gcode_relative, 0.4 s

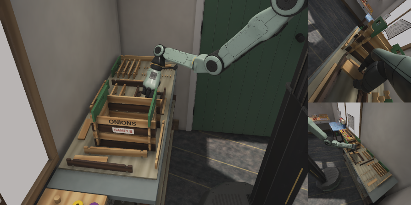R 576 -277 100, 21 -7 -98, 26 96 -1, 16, tips 20 32 149, 20 81 150, 8 52 80, -13 46 71. Base. Camera 539 942 948, 1 -81 -58, -100 -1 -1

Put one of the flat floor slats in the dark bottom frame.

G91 G1 X14.3 Y37.3 Z-12.3 A0.1 B0.1 C6.4 S0.5
